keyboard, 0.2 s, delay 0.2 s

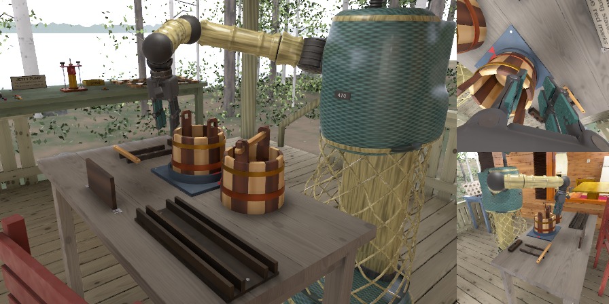R -189 280 1123, 5 98 20, -96 -1 29, 34. Base. Camera 1271, 0 32 95, 100 -1 0

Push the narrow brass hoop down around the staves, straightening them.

> d3 r1 w4 i2 q8
